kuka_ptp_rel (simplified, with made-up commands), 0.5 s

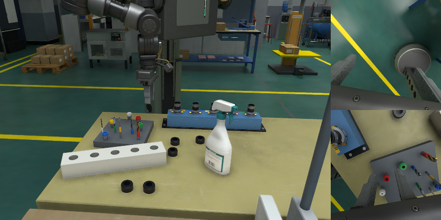R joints 98 68 -121 133 -70 -13 -65, 333 -406 147, 0 0 -100, 61 -79 0, 35. L joints -6 132 7 114 -69 37 126, 375 509 442, 0 0 -100, 0 -100 0, 110. Torso joints 753. Base. Camera 1114 -931 503, -73 56 -39, 61 79 0

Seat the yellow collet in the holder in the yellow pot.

R: PTP_REL {A1 0.29, A2 3.43, A3 0.32, A4 -1.54, A5 -0.28, A6 0.82, A7 -2.72}
L: PTP_REL {A1 0.13, A2 0.02, A3 0.04, A4 0.15, A5 -0.03, A6 0.01, A7 0.12}
